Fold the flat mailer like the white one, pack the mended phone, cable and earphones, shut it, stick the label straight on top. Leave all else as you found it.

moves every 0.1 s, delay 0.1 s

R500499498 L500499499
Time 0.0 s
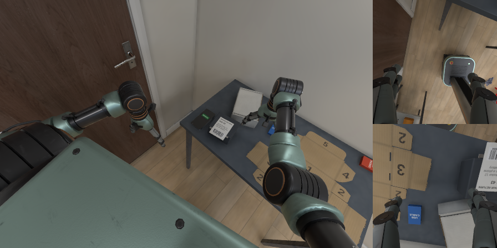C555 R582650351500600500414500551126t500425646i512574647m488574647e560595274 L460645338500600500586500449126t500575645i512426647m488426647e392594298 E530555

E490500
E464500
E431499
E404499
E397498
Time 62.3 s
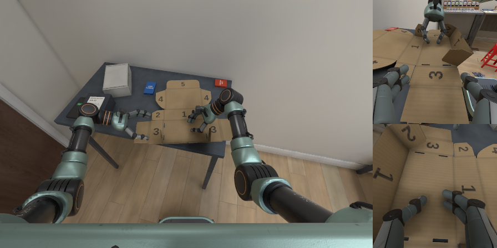C555 R508660364437578501484487598030t500476646i512522647m488523647e549616285 L453651357587548509505509401103t500561646i512440647m488440647e414617274 E500555

Rt500501500m500498500 L489486500530517508500
L491487500530518509500
L492489500530518509500
Rt500501500 L493491501530518509500
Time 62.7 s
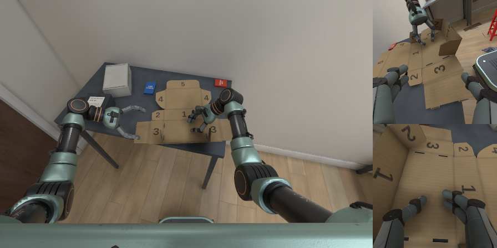C555 R508660365437578501484487598030t500476646i512522647m488523647e549616285 L447646357583554511481547414105t500562646i512440646m488440647e409616272 E500555

L495494502529519509500
Rm500498500 L496495503529519510500
L497496503528519510500
Rt500502500m500497500 L498499503526518510500
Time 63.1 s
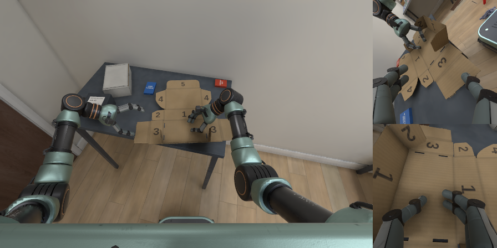C555 R508660365437578501484486598030t500476646i512522647m488523647e549616285 L445643358579560513454572448105t500562646i512440646m488440647e407616272 E500555

L500505502521515509500
L502510502515511507500
Rt500503499m500497499 L503513501508506504500
L503511501
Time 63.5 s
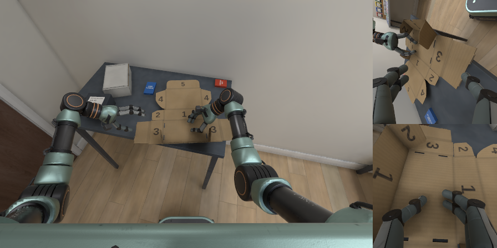C555 R508660365437578501484486598030t500476646i512522647m488523647e549616285 L444645358574565516437576483105t500562646i512440646m488440647e408616271 E500555

L502507500
Rt500501500m500498500
Rt500504499i500497499m500496499
Rt500508498i500493498m500493499
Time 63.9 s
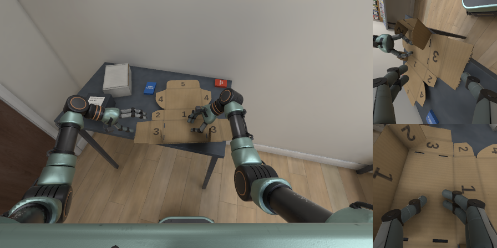C555 R508660365437578501484486598030t500476645i512522647m488523646e549616285 L444648358574565516436576486105t500562646i512440646m488440647e409617271 E500555

Rt500513496i500490497m500490497 L502501501
Rt500510497i500493498m500491498 L502505501
Rt500494503i500506502m500502502 L502507501
Rt500490504 L502506500
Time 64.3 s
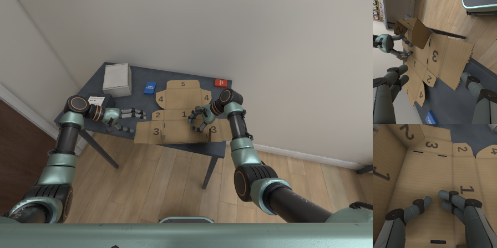C555 R507660365437578502484484597013t500486642i512514644m488520644e549616284 L445649358574565516436576486105t500562646i512440646m488440647e410617270 E500555

Rm500503503
L502501500
Rt500493502m500503503
R501500500500500500500t500493502 L501500500
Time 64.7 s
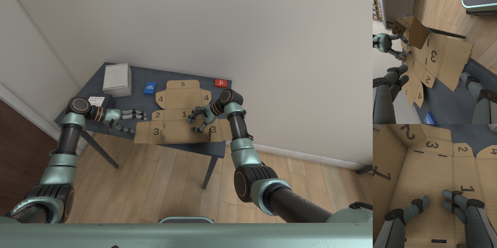C555 R507660365438578503484484597023t500481644i512522647m488521646e549616284 L445650359574566516436575486104t500561646i512440646m488440647e410617271 E500555

Rt500492502
hold
Rt500495501m500501500
Rt500495501m500500499
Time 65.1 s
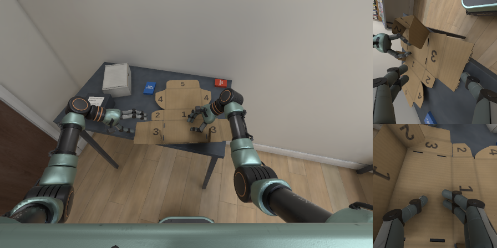C555 R507659364437578503484484597028t500477645i512522647m488523648e549616283 L444650358574566516436575486104t500561646i512440646m488440647e410617270 E500555

R502505497499500500500 Lt500502499
R504510495498500499500m500499499 L501501499
R505512494497500498500 L503501499
R505512495 L506501499
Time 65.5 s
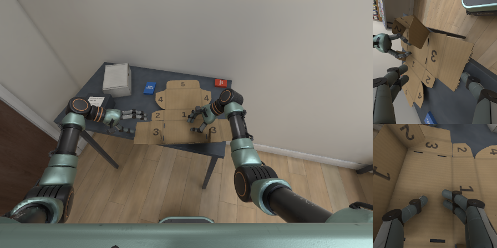C555 R507660364437578502484484597028t500478645i512522647m488524647e549616284 L445650358574566516436576486104t500561645i512440646m488440647e410617270 E500555

Rm500497500 L509500500
Rm500496500 L510500501t500502500
L509498501
R505512496498501499500t500493503m500495500 L506495501
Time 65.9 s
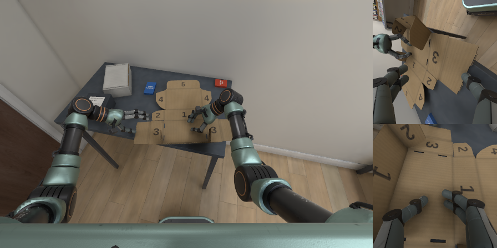C555 R508660365438578502484485597028t500478645i512522647m488525647e549616285 L447650359573566516436575486105t500562645i512440646m488440647e412618271 E500555

L504492500501500498500t500500501
Rm500494499 L501489500
Rt500492503m500493499 L501488500501500497500t500497501
R504512496 L503487500501500497500t500496501
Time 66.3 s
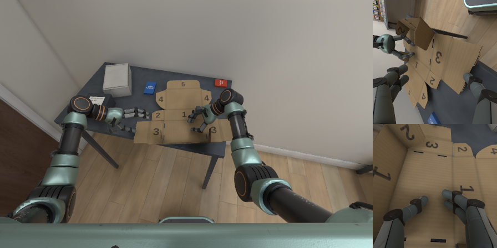C555 R508660365437578502484485598028t500478645i512522647m488525647e549616284 L448647358574565517437576487108t500565645i512440646m488440647e411618270 E500555

Rm500492498 L505486500501500497500t500495501
Rt500491502 L507485501500500497500t500494501
L510486501500500497500t500493501
Rm500494499 L512487501501500497500t500492501
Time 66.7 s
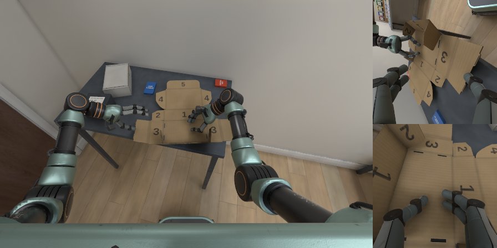C555 R508660365438578502484485598027t500478645i512522647m488522646e550616285 L449641358576562517439578487110t500567645i512440646m488440647e410617270 E500555

L513489500501500496500t500490502
Rt500491502 L514492500t500489502
L514494501501500496500t500489502
Rt500491502 L514497501500500496500t500489502
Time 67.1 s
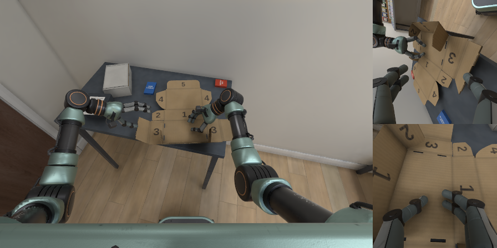C555 R508660365438578502485485598027t500478645i512522647m488522646e550616285 L452637358578561517441579488107t500564645i512440646m488440647e411617271 E500555

Rt500490503 L514499501500500496500t500491502
L513500501501500496500
L509501501t500499501
L505501501t500503500
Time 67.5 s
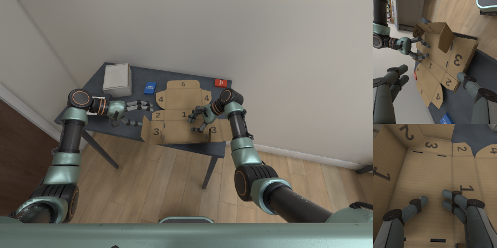C555 R508660365437578502485485598027t500477645i512522647m488522646e549616285 L456635359579558518443581488096t500553647i512440646m488440647e412618271 E500555

L496501500t500506500
L482500500501500498500t500507499
Rm500495500 L470506499501500495500t500508499
L462516498502500491500
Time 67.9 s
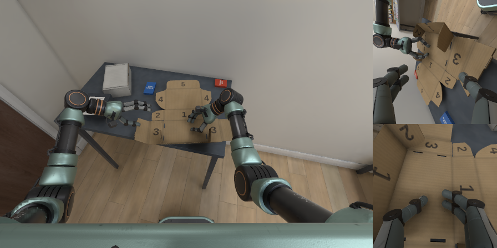C555 R507660365437578502485485598027t500477645i512522647m488521646e549616285 L451635358581556518445583489101t500558646i512440646m488440646e410617270 E500555

Rm500496500 L469525497502500489500
Rt500490502 L484528498503500490500
L497522499502500493500
Rm500497499 L502511500
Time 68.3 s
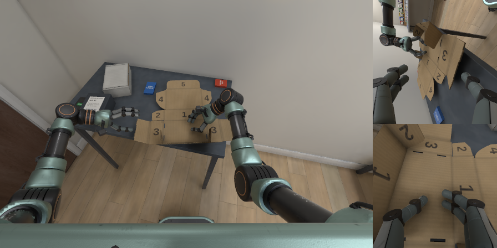C555 R508660365438578502485485598027t500477645i512522647m488521647e550616284 L441645357588544519457590491105t500562646i512440646m488440646e404615268 E500555

Rt500491502 L502502501500500499500
hold
Rm500497500 L501499500
Rm500497500 L504499500500500500500
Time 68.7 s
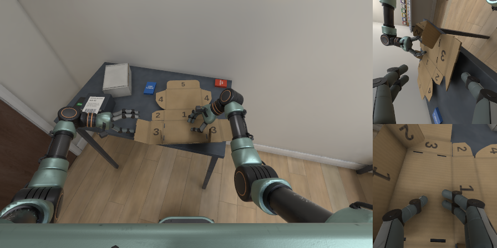C555 R508660365437578502485485598027t500477645i512522647m488521646e549616284 L441647358589542519459591491105t500562646i512440646m488440646e405615269 E500555

Rm500498500 L509501499500500499500
L515502499500500498500
L521502500501500497500
L525501501
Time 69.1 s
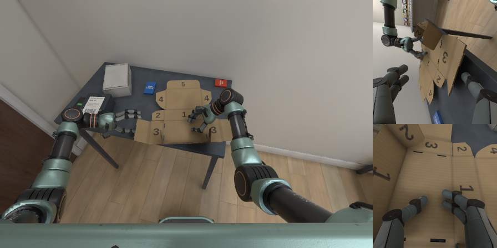C555 R508660365437578502485485598027t500477645i512522647m488521646e549616284 L445647357590540520461592492105t500562646i512440646m488440646e406616268 E500555

L527500500500500498500
Rt500491502 L527499500500500498500
L527499501
L527498501501500497500t500499500
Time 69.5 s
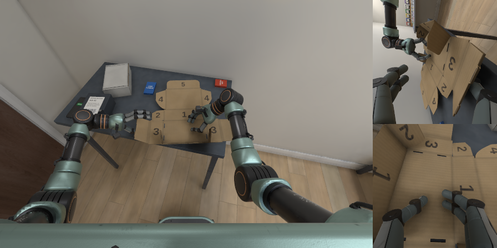C555 R508660365438578502485485598027t500477645i512522647m488521646e549616284 L455647358591537520464593492106t500563646i512440646m488440646e412619268 E500555

L525497501501500496500
Rm500499501 L523495500501500494500t500497500
Rt500492503 L521491500501500494500t500496500
L519488501502502493500t500495501
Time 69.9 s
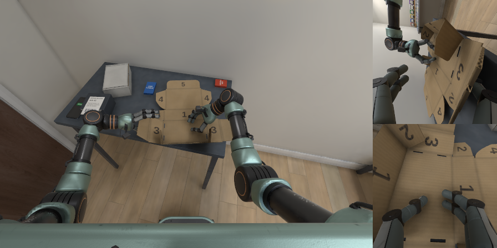C555 R508660365438578502485485598027t500477645i512522647m488521646e549616284 L464646358593531520470595494108t500565645i512440646m488440646e418621267 E500555

L517487502502506492500
L513488503501510491500t500494501
Rm500499500 L510491504501513492500t500494501
L506494504501511494500
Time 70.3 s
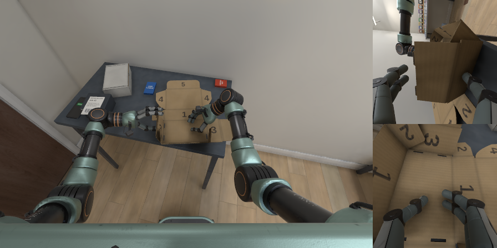C555 R508660365438578502485485598027t500478645i512522647m488522647e549616284 L470641358597521512479598497106t500563645i512440646m488440646e421621272 E500555

Rt500491502 Lt500494502
L502498501500502499500
hold
L502499500t500495501
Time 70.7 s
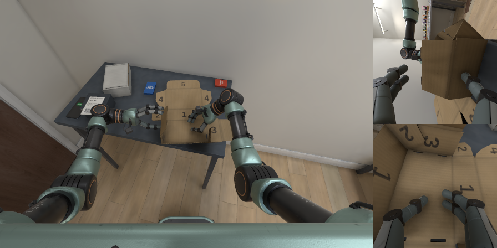C555 R508660365438578502485485598027t500478645i512522647m488522646e549616284 L471640359598518504482598499105t500562646i512440646m488440646e423618278 E500555

Lt500494500i500504500m500504500
L502501500t500488500i500512500m500512500
L501502500i500513500m500512500
L501503500t500490500i500513500m500512500
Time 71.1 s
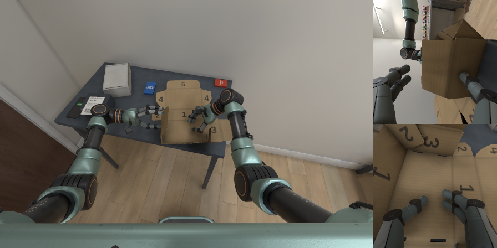C555 R508660365438578502485485598027t500478645i512522647m488522646e549616284 L471641359598518504482598499093t500557645i512447646m488447647e423618278 E500555

L501504500t500492500i500513500m500512500
L501504500t500493500i500511500m500512500
L501504500t500492500i500505500m500505500
Rm500500501 L501505500t500491500i500504500m500505500
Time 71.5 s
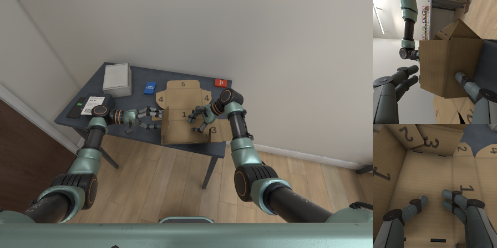C555 R508660365438578502485485598027t500478645i512522647m488522646e549616284 L470642359598517504483598499071t500549645i512461646m488461646e423618279 E500555

L501505500t500490500
L501504500t500499500i500503500
L502504500t500489499i500510499m500510499
L503504500500500503500t500479496i500518497m500518497
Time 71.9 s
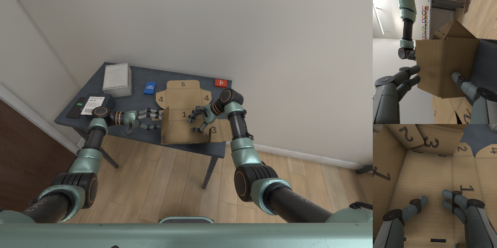C555 R508660365438578502485485598027t500478645i512522647m488522646e549616284 L470644359598517504483598500060t500542645i512464646m488464646e423617279 E500555

L504504500500500508500t500474495i500519496m500519496
L506502501500501513500t500502501i500492501m500492501
Rt500491502 L507502503499500517500t500513503
L507502504499500520500t500519504
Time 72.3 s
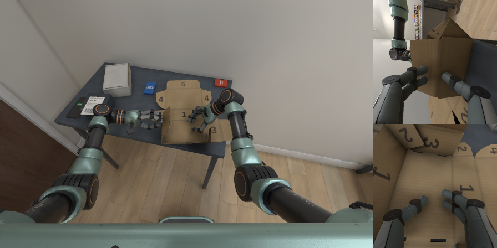C555 R508660365438578502485485598027t500478645i512522647m488522646e549616284 L471646359595530503470595500036t500527644i512474645m488474645e424618279 E500555

L506502504499500521500t500513502
L504501503499500514500t500503500
Lt500497499
Li500499500m500499500
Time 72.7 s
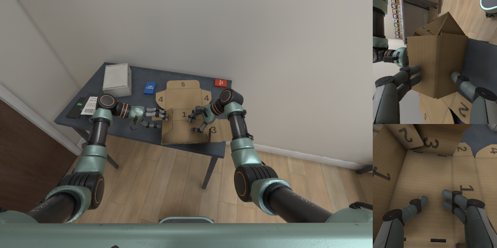C555 R507660365437578502485485598027t500478645i512522647m488522646e549616284 L472647360586551503449586498060t500541646i512464646m488464646e427618279 E500555

hold
Rt500487502i500504500m500504501
R502509493t500477501i500512500m500514501 Lt500499500
R500505489499499499500t500466499i500520500m500526500
R500496486499498499500t500454497i500525500m500537499 Lm500501500
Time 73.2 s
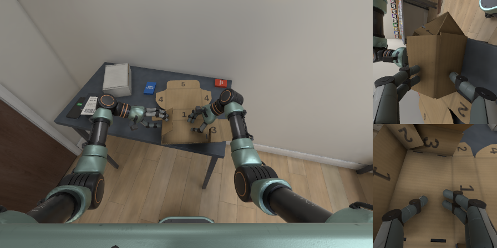C555 R508660364438578502485485598032t500476644i512526647m488523646e549616284 L472647360586551503449586498057t500538645i512463646m488463646e428618279 E500555

R502485483t500449493i500527499m500530498
R515470487t500451488i500527499m500524499
R530458492500499501500t500480497i500526499m500521499
R544465495498500504500t500488496i500527493m500522494 Li500501500
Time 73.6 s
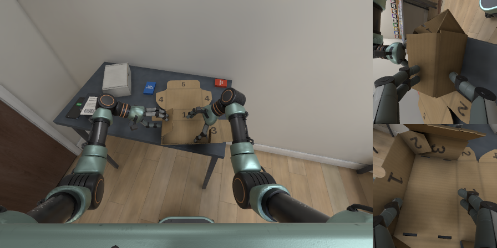C555 R509653358438579500483486598121t500421640i512557647m488562646e549618279 L472647360586551503449586498057t500537645i512463646m488463646e427618278 E500555

R550478497495502509500t500493495i500526487m500523488 Li500501501
R549503497491505518500t500486488i500527484m500526484
R543521497488507525500
R533531499489506526500i500511493 Li500502500
